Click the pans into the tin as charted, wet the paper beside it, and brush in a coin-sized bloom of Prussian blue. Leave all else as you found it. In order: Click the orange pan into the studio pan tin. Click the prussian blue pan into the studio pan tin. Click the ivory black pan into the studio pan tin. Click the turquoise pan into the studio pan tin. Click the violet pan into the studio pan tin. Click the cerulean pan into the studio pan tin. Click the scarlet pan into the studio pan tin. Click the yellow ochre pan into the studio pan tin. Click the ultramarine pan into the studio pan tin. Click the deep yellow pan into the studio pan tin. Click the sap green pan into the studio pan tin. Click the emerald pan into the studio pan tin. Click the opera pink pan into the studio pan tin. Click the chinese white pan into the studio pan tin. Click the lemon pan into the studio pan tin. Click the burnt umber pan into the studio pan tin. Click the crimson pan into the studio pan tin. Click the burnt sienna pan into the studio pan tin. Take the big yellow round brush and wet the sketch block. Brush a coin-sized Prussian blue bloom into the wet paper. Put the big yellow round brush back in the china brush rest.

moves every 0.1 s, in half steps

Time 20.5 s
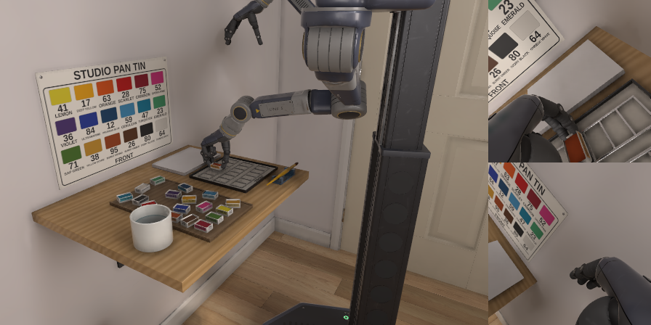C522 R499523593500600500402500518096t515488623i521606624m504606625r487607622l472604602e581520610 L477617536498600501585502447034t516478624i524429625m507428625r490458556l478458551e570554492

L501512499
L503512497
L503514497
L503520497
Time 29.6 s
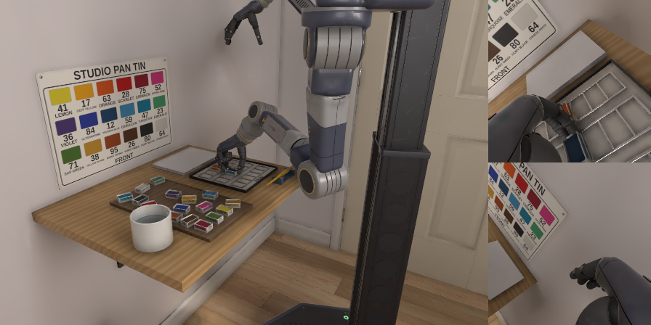C522 R499523593500600500402500518096t515488623i521606624m504606625r487607622l472604602e581520610 L490618528498600502586502449034t515478624i524429625m507429625r490458556l478458551e546588444

L503518497
L503520497
L501520496
L503520497
hold
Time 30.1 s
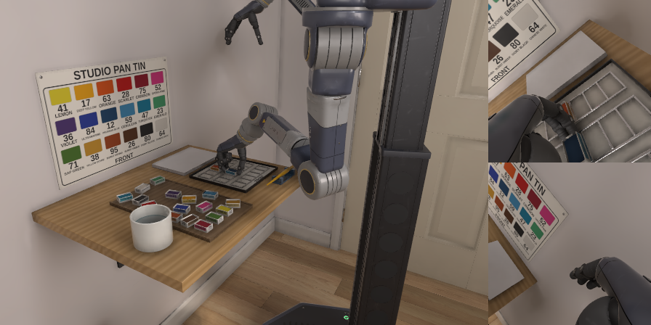C522 R500523593500600500402500518096t515488623i521606624m504606625r487607622l472604602e581520610 L490619528498600502586503449034t515478624i524430625m507429624r490458556l478458551e546588444

hold
L504510496t501485497i499507499m500506499
L504500496t500501500i500501500m500501500
L503498497t500502500i500499500m500499500
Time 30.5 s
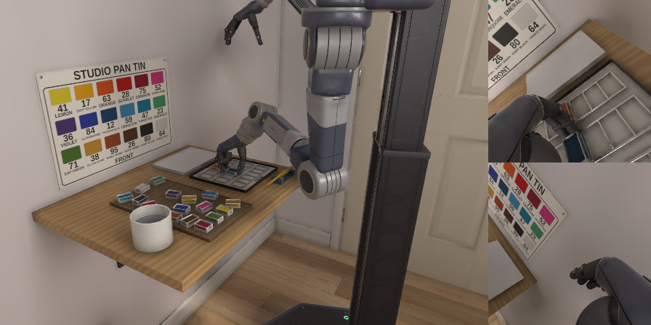C522 R499523593500600500402500518096t515488623i521606624m504606625r487607622l472604602e581520610 L490619528498600502586502449035t515479624i524428625m507428625r490458556l478458551e546588444

L503496497t500503500i500498500m500498500
L504494496t500503500i500497500m500497500
L504490496i500497500m500497500
L503480497
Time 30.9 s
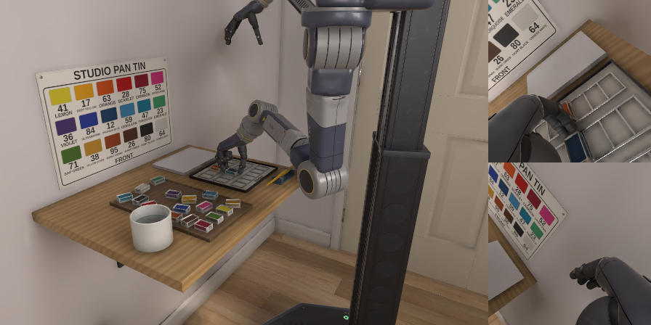C522 R499523593500600500402500518096t515488623i521606624m504606625r487607622l472604602e581520610 L490617528498600501586502449043t515483624i524425625m507424625r490458556l478458551e546588444

L500470497
L494464495500496500500r500500503l500501501e507496522
L488464489500490500500r500501504l501502505
L480472480500482500500r500503504l500501504
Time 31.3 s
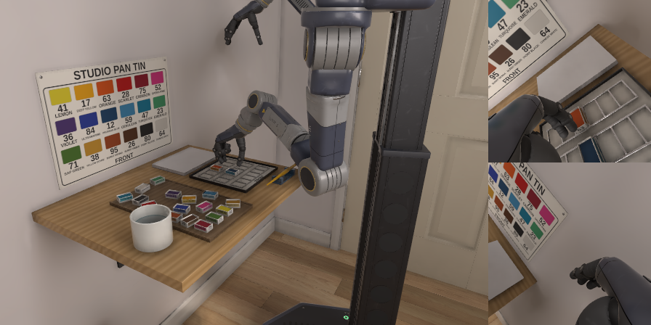C522 R499523593500600500402500518096t515488623i521606624m504606625r487607622l472604602e581520610 L488610526499600501589502453044t515483624i524424625m507424625r490458559l479460554e547588448

L468482469500476500500r500501505l500501503
L458490463499470501500l500500502
L451494459499464501500r500500504
L451498456500462500500l500500502
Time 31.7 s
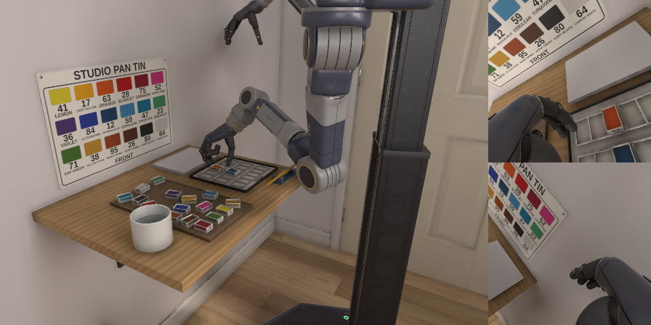C522 R499523593500600500402500518096t515488623i521606624m504606625r487607622l472604602e581520610 L478608518498600501597502476044t515483624i524424625m507424625r490460564l478460557e546587451

L451498456500462500500r500500502
L449498455500462500500l500500502
L449498455500462500500l501501502
L449500455500462500500r500500501l501500501
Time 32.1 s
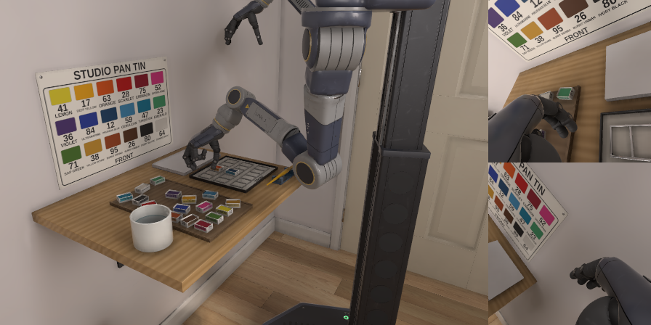C522 R499523593500600500402500518096t515488623i521606624m504606625r487607622l472604602e581520610 L467608509498600500600502505044t515483624i524424625m507424625r490459566l479461559e545586455

L448498456499462501500l501500501
L451498456499462501500
L451498456500462500500
L448500456500462500500
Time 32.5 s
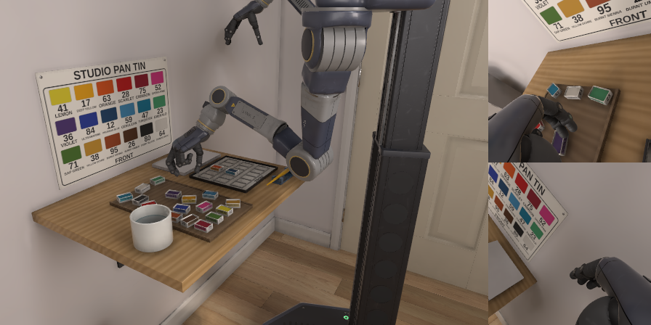C522 R499523593500600500402500518096t515488623i521606624m504606625r487607622l472604602e581520610 L455608499499600499594501534044t515483624i524424625m507424625r490460566l479461560e541584462

L448500456500462500500
L451500456499462501500
L451498456499462501500e470478537
L449498455501464501500e464474538
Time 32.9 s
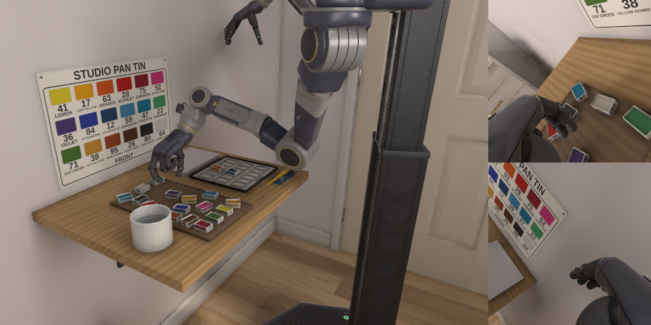C522 R499523593500600500402500518096t515488623i521606624m504606625r487607622l472604602e581520610 L445608491499600498582502557044t515483624i524424625m507424625r490460566l479461560e535579470

L449500455501464501500
L449502455499462501500
L451502456499462501500
L457502462500468500500
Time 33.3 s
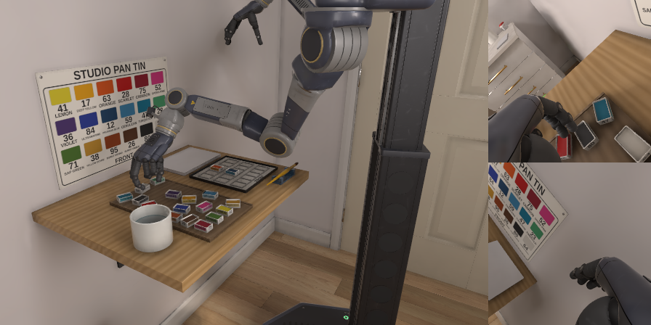C522 R499523593500600500402500518096t515488623i521606624m504606625r487607622l472604602e582520610 L434609482499600498563502578044t515483624i524424625m507424625r490460566l479461560e524573476

L464504468500474500500
L476510476500480503500
L486514485500488503500
L495508493500494500500
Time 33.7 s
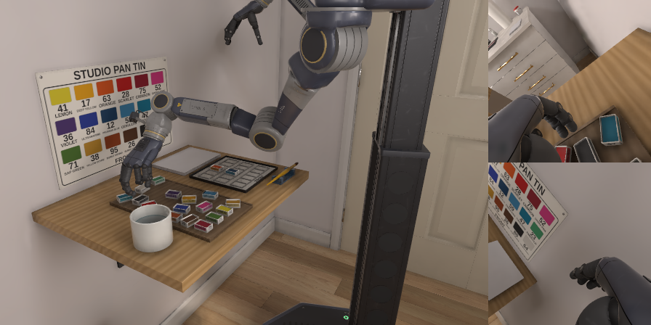C522 R499523593500600500402500518096t515488623i521606624m504606625r487607622l472604602e582520610 L427611477499600498550502587044t515483624i524424625m507424625r490460566l479461560e517569478

hold
hold
L503500497
L503502497
L501514499
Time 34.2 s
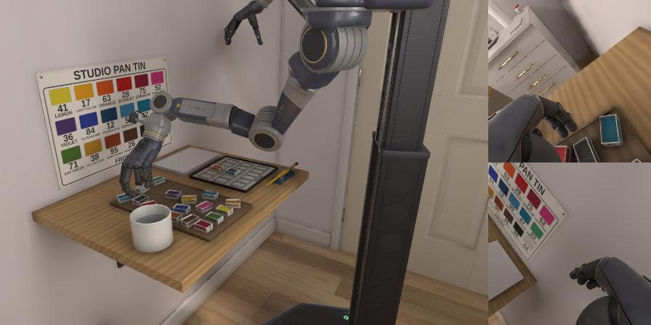C522 R499523593500600500402500518096t515488623i521606624m504606625r487607622l472604602e582520610 L427612477499600498550502587044t515483624i524424625m507424625r490460566l479461560e517569478

L503526500
L501528499500502500500
L503522497
L503514497
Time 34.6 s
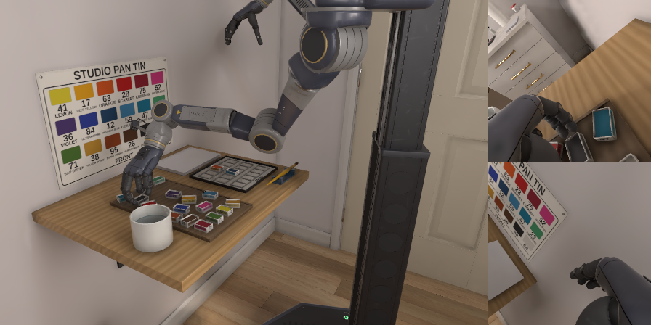C522 R499523593500600500402500518096t515488623i521606624m504606625r487607622l472604602e582520610 L428617477499600498550502586044t515483624i524424625m507424625r490460566l479461560e517570476

L501508499
hold
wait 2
Lt500495500i500505500m500505500
hold
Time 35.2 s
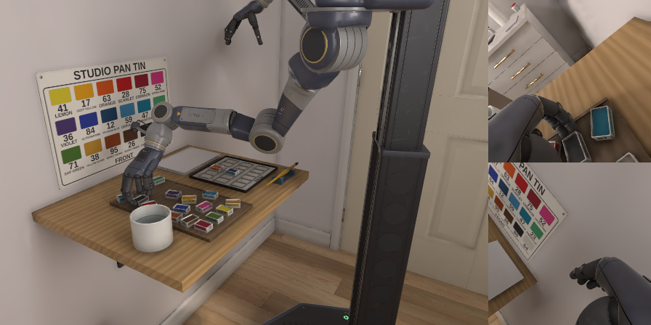C522 R499523593500600500402500518096t515488623i521606624m504606625r487607622l472604602e582520610 L427618477499600498550502586042t515483624i524425625m507425625r490460566l479461560e517570476

Li500505500
Lt500501500i500501500m499500500
Lt501490499i499505499m499504499r500500499l500500499
Lt502479495i499510498m499509497r500500497l500500497
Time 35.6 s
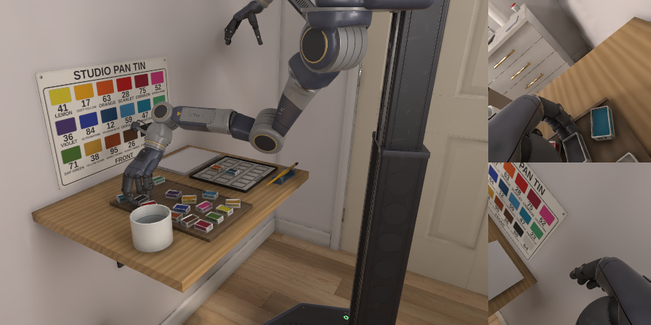C522 R499523593500600500402500518096t515488623i521606624m504606625r487607622l472604602e582520610 L427618477499600498550502586036t515480624i524429625m506428625r490460566l479461559e517570476

Lt503471492i498514497m500513496
Lr500500497
L503494497t502472492i498516496m500515495r500500497l501500498
L503484497l501499498
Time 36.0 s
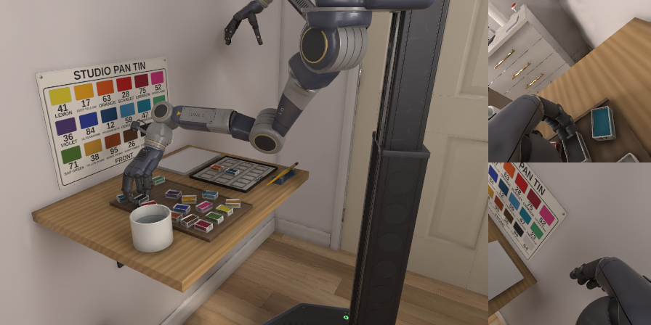C522 R499523593500600500402500518096t515488623i521606624m504606625r487607622l472604602e582520610 L428617477499600498550502586034t515478624i523429626m507429625r491460562l479460556e517570476

L506470500501502501500r500500497l501499498
L512460505501506501500r499500497l500500498
L525464514500512500500
L538474523499520499500r500499497l500500498
